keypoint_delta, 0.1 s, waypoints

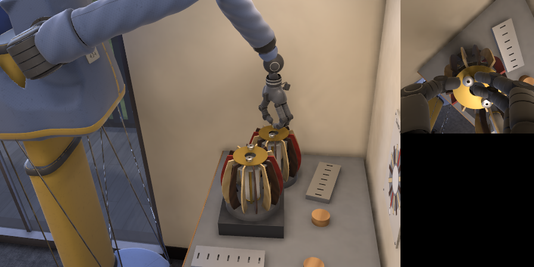R 220 841 1459, 1 100 0, 55 0 -83, 25, tips 0 -24 159, 15 23 160, -15 23 160. Base. Camera 1071, -5 51 86, 100 10 0

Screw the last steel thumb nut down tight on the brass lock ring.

R499504500489500482510500518t500501500i500500500m500499500 B500500500
